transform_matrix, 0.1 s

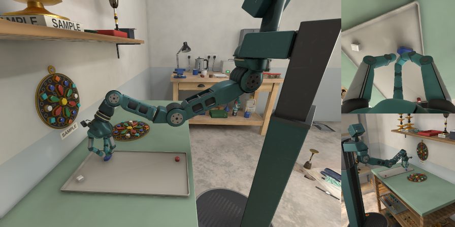R 436 516 54, 1 3 -100, -12 -99 -3, 17, tips 0 -14 150, 16 9 152, -16 9 152. Base. Camera -153 714 478, 63 -66 -40, -72 -69 0
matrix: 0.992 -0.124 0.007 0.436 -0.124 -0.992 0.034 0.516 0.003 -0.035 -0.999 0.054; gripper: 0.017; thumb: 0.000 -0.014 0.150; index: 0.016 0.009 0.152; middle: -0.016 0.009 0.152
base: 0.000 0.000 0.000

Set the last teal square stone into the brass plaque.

matrix: 0.976 -0.218 0.010 0.482 -0.218 -0.975 0.033 0.476 0.003 -0.034 -0.999 0.054; gripper: 0.002; index: 0.009 0.006 0.149; middle: -0.009 0.005 0.149
